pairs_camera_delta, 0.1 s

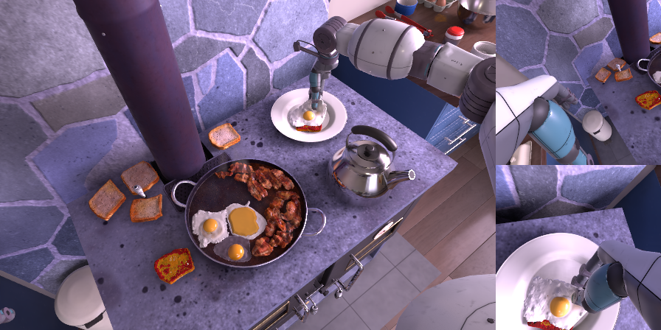R 237 -216 1117, -6 94 33, 21 -31 93, 0, tips 21 51 153, 34 64 155, 8 63 154. L -347 284 451, 7 59 80, 56 64 -52, 119, tips 21 14 152, 30 -130 154, 6 -130 154. Base. Camera 839, -7 -59 -80

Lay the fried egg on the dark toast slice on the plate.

R: position x=-1 y=+6 z=-4 rotation rx=-0.2 ry=+0.0 rz=+0.0 thumb thumb_x=+3 thumb_y=+26 thumb_z=-10 index index_x=-4 index_y=-15 index_z=-6 middle middle_x=-1 middle_y=-12 middle_z=-6 | L: position x=+0 y=+0 z=+0 | base forward=+0 left=+0 turn_left=+0.0
